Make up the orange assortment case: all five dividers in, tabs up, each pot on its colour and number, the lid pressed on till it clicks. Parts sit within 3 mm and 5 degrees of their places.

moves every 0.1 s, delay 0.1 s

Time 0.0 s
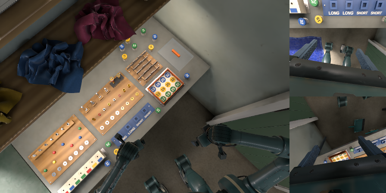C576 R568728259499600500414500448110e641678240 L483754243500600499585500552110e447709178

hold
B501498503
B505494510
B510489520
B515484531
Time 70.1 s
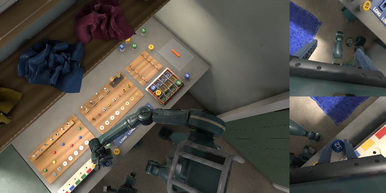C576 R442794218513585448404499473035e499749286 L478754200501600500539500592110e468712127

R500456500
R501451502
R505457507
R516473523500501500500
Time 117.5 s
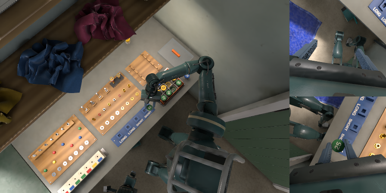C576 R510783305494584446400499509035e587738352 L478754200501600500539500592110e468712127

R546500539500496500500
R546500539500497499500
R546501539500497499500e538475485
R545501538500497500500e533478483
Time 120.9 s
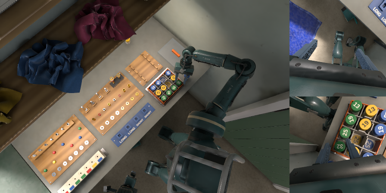C576 R559789348484584448404499529045e623711333 L478754200501600500539500592110e468712127

R525502524500516500500
R516501516500510500500
R509501509500506499500
hold
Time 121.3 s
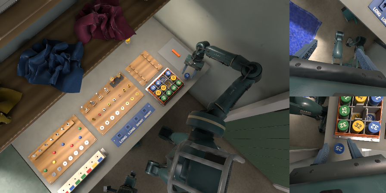C576 R568790357473584452412499548052e626710330 L478754200501600500539500592110e468712127

hold
hold
R500505500500500500492
R500511500
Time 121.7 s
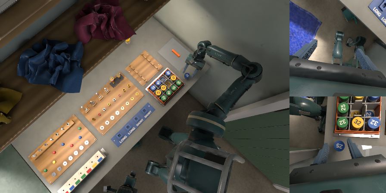C576 R569791357473584453413500549048e626710330 L478754200501600500539500592110e468712127

R500516500
R499518500
R500514500
R500507500
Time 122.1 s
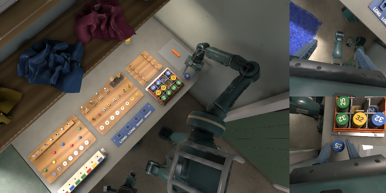C576 R569798357473584453413500549044e624712332 L478754200501600500539500592110e468712127

R500502500
hold
R500500500500500500486
hold
hold
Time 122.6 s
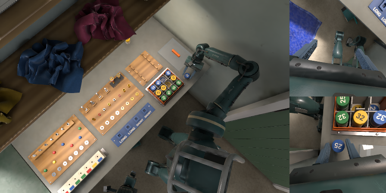C576 R569798357473584453413500549037e624712333 L478754200501600500539500592110e468712127

hold
R500499500
R500493500500500500493
R500485500500500500504
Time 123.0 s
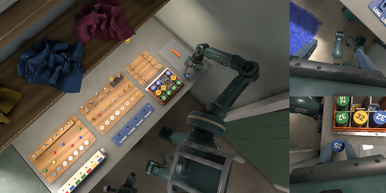C576 R569797357473584453413500549035e624712332 L478754200501600500539500592110e468712127

R500473500
R498464500500499500500
R487469498500495500500
R473480496500490500500
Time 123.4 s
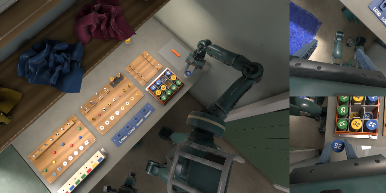C576 R567785357474584453412500547035e626709330 L478754200501600500539500592110e468712127

R458492495500484500500
R451499494500481500500
R448502494500481500500
R449502494500481500500
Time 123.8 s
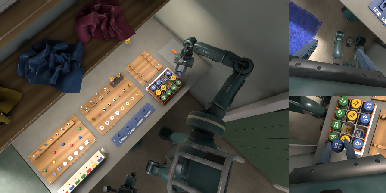C576 R547783355487584448403500523035e614718341 L478754200501600500539500592110e468712127

R454502495500483501500
R462502496500486501500
R474501498500491500500
R484500498500494500500
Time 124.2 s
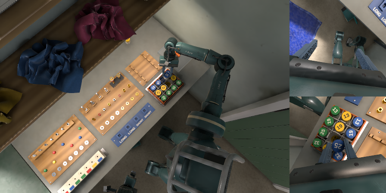C576 R531783353498584446400500503035e600730349 L478754200501600500539500592110e468712127

R493500499
R498500500
hold
hold
R500508500
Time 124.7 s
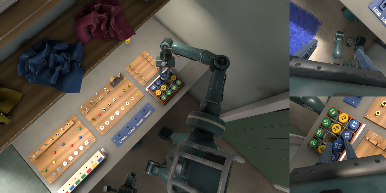C576 R529783353500584446400500500035e598731350 L478754200501600500539500592110e468712127

R500516500
R500524500
R500528500
R500524500
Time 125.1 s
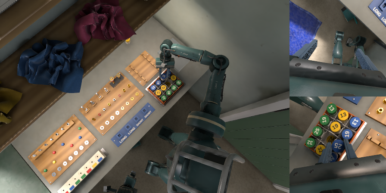C576 R529791353500584446400500500035e597733350 L478754200501600500539500592110e468712127

R500515500
R500507500
hold
hold
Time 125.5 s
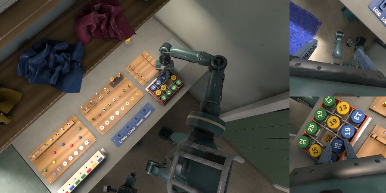C576 R529797353500584446400500500035e596734350 L478754200501600500539500592110e468712127

hold
R500500500500500500510
hold
hold
hold
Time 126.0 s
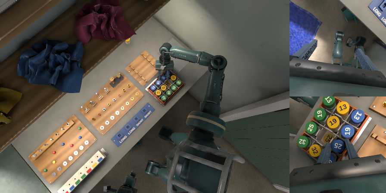C576 R529797353500584446400500500045e596734350 L478754200501600500539500592110e468712127

R500493500
R500481500
R491476509499509500507
R477483524498524501500
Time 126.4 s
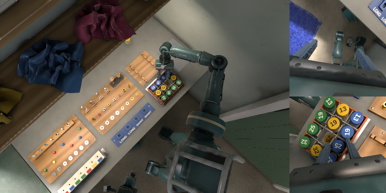C576 R529792353499584446400500502045e596733350 L478754200501600500539500592110e468712127

R463492537496536501500
R456498545496543501500
R453501549496547502500
R453501551497549503500
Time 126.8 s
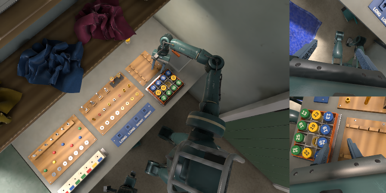C576 R513789369469581450415500553052e590738352 L478754200501600500539500592110e468712127

R454501553498549504500e486504503
R454501555498549504500
R455501555499548504500
R456502556500549504500
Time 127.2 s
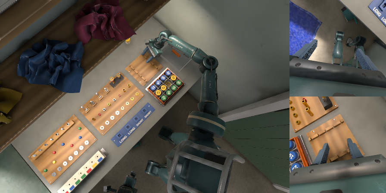C576 R494789391440577480470501595052e582740353 L478754200501600500539500592110e468712127

R458502556501549504500
R460502556502548505500
R464501551503544504500
R470500544503538503500
